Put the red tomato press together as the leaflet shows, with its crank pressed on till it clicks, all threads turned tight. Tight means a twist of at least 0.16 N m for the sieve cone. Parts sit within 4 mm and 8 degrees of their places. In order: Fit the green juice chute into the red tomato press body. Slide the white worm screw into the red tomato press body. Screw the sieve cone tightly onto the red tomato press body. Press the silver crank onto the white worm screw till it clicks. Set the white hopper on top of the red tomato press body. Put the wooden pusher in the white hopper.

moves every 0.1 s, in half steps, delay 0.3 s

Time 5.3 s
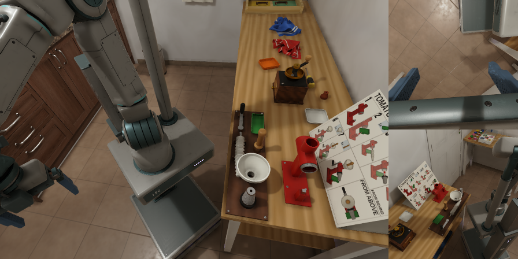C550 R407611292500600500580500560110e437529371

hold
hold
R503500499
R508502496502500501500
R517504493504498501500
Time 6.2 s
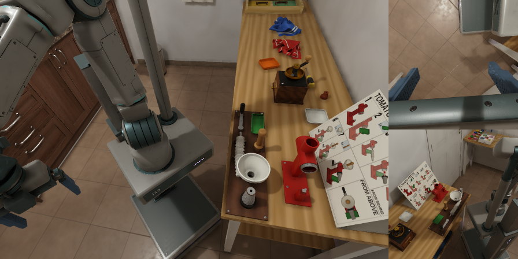C550 R411612290499600503579499561110e437528369

R570516485519492506500e517496455
R582518489520490511500e527496450
R591520492521488513500e534496448
R597522500522488516500
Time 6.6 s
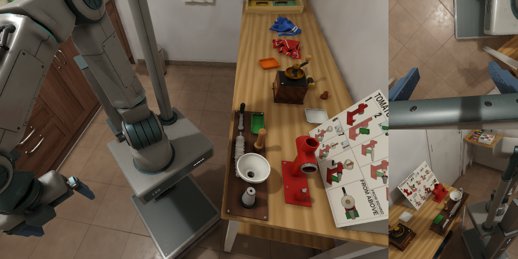C550 R421614287496599513576495565110e440528360

R603524507523488518500
R608526517522486522500
R609528528523484527500
R609528540521484532500e583514460
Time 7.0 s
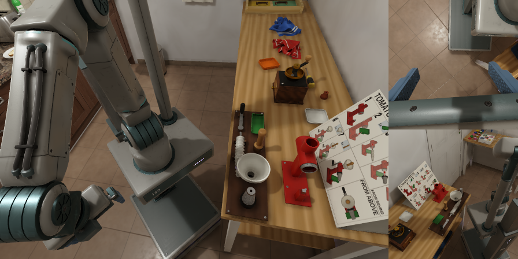C550 R441619286483595528571492570110e449527348

R606528550518482535500e592518471
R602528561513480538500e596522483
R594528571510478541500e599526495
R587528579505476544500e602532509
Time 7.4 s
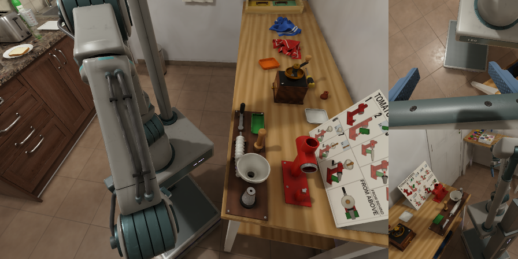C550 R465625292459583538564496577110e467530340

R581528586501474542500e602536523
R577528586498468537500e597538536
R580528583494462530500e589540550
R590530578496454518500e577540561
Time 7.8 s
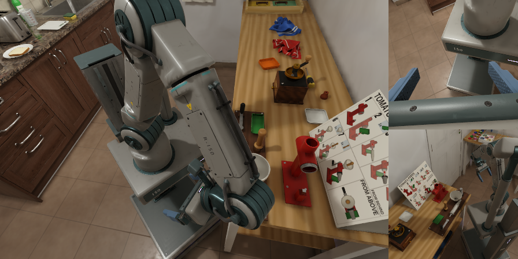C550 R486631308429563533549510587110e489537341

R603534578501446504500e563536571
R617540581508438490500e548532579
R628540591515432480500e532528582
R636538606523428476500e520524580
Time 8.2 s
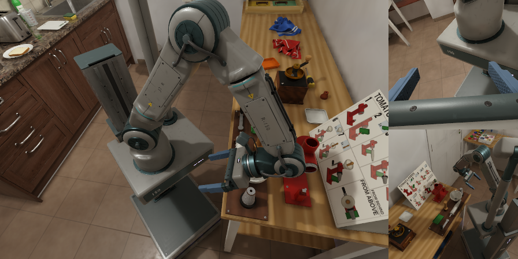C550 R508639328412548501511519598110e506545354

R636532623528426473500e510522579
R629526638532426475500e501518578
R613518649531428477500e495516574
R595512653528432480500e490514568
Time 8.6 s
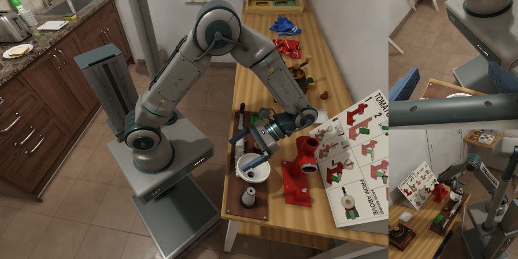C550 R533646347427561469468509594110e511551372

R576506652527438482500e486512561
R559500646526442485500e484512554
R543496636521448488500e484510547
R531496622518456489500e484508541
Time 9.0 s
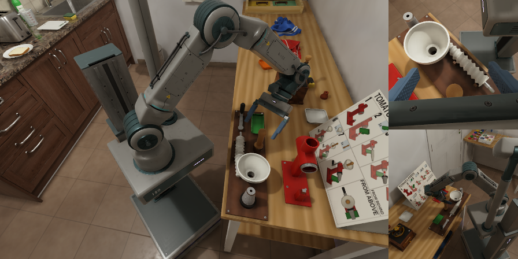C550 R556649380459578453425500566110e510555388

R521496604516464490500e485506533
R513494582513472494500e487506525
R507494561510478495500e490502518
R504496539508486496500e492500512
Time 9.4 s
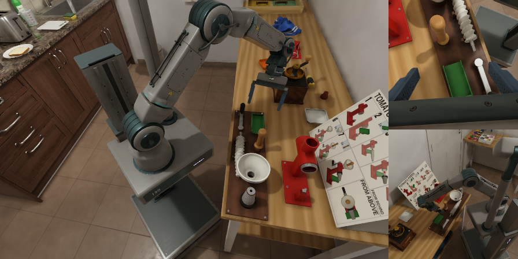C550 R565649411484588455405499532110e507558397

R503498518
hold
R501500498500500500500
hold
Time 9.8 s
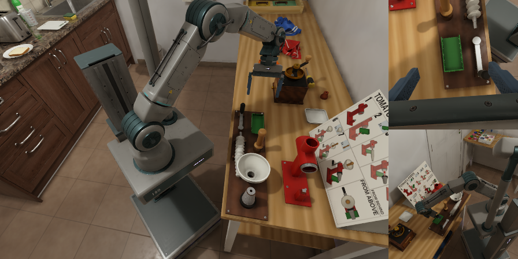C550 R566648421491590458402500521110e505558400

hold
hold
R499518502500500500466
R500538506
R501562509
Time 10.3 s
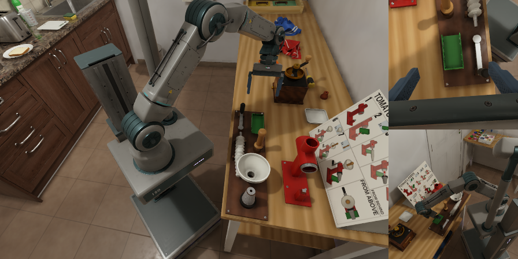C550 R566648421491590458402500521110e505558400

R501574509
R499578504
R499572497
R499556491
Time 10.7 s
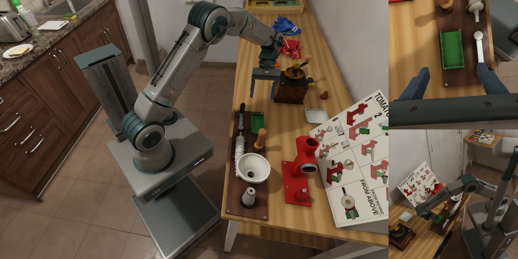C550 R566658422491590458402500521076e509564403

R499536489
R498516493
R499504497
hold
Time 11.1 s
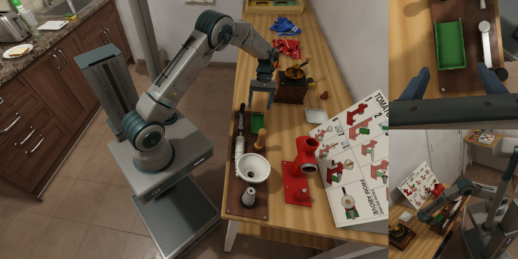C550 R566672422491590458402500521076e512569405

hold
hold
R500516494
R499532489501498498500
R500540487
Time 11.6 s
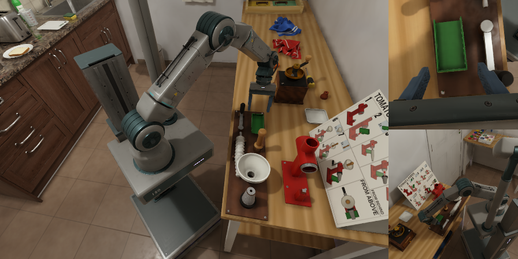C550 R566673421491590458402500521076e512569405

R500536487501498498500
R500530487
R499522491
R497512495
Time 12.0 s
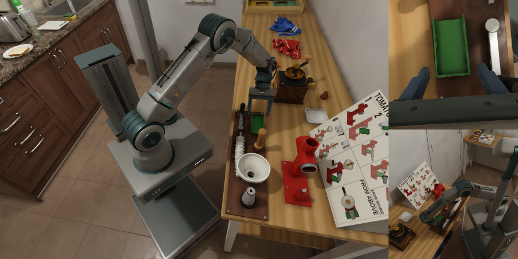C550 R566681419493590458402501519076e514571406

hold
hold
R500500500500500500460
R500500500500500500460
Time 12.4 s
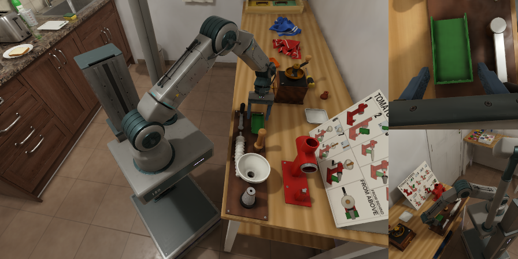C550 R566684417493591458402502519076e514572406

R498500499500500500460
R498500499500500500490
R500500500500500500490
R500500500500500500490
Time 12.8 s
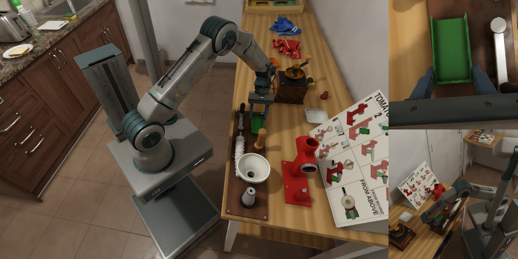C550 R566684417493591458402502519055e514572406

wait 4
R501476498
R502448494500502500500
R505424478503512499500
R507412465503522497500e480448466
R511404455505528497500e477448461
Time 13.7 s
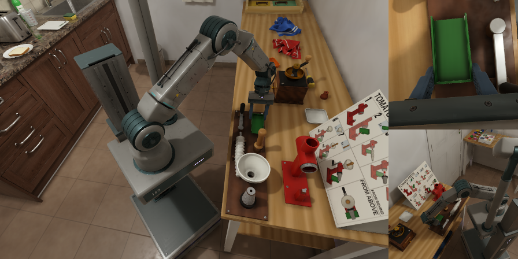C550 R566681417493591458402502519055e513569404

R511402453505528497500
R512402451503528497500
R513404449503528497500
R513406449505530497500
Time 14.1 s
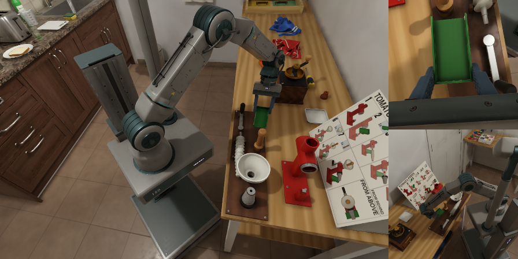C550 R568662409489592463406503535055e508558395

R514410444505530497500
R518420432504532499500
R519432422503532499500
R523450411503532499500
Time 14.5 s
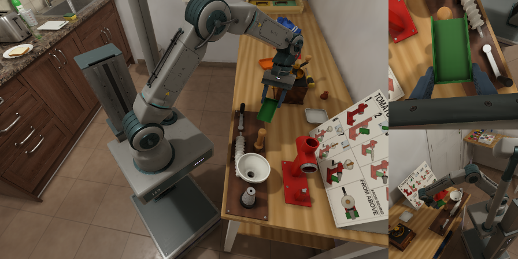C550 R570641398483594469417503555055e504550385

R526468403503532499500
R527484399504532501500
R528494397502530501500
R526500395502530501500e530516466
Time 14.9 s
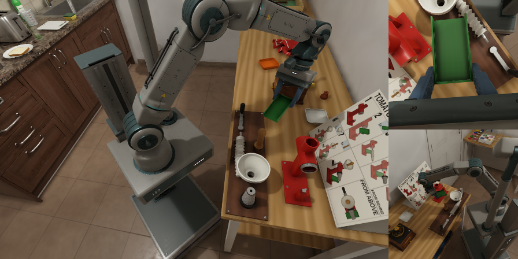C550 R575628381478595477432502573055e505548376

R526500395502530501500
R528500396501528503500
R528500396499528502500
R528500396499530502500
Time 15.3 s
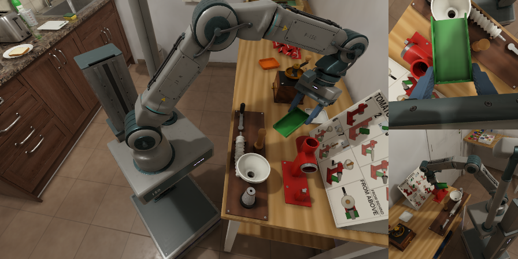C550 R580626358473595485451500587055e512551368

R526502397501530503500
R526508395501530504500
R526520401500532506500
R519546422498536506500
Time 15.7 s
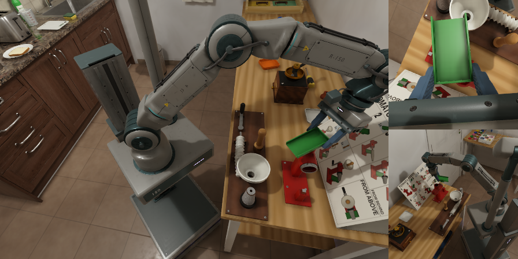C550 R587626333468594492474499597055e521559356

R514574446498536506500
R505594472498534506500
R501604492498530506500
R500600506498524506500
